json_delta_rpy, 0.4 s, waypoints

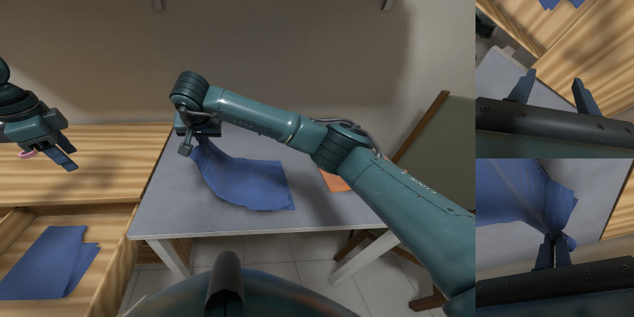R 537 78 313, 51 6 -86, 0 100 6, 5. L 443 389 341, 10 0 -99, 84 54 9, 60. Base. Head -3 41. Camera 113 -5 608, 75 -4 -66, -5 -100 0

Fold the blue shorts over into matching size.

{"right": {"position": {"x": 0.1, "y": -1.7, "z": 1.7}, "rotation": {"roll": 0.2, "pitch": -0.1, "yaw": 0.0}, "grip": 0.00}, "left": {"position": {"x": 0.0, "y": 0.1, "z": -0.1}}, "base": {"forward": -0.2, "left": -0.1, "turn_left": 0.0}}
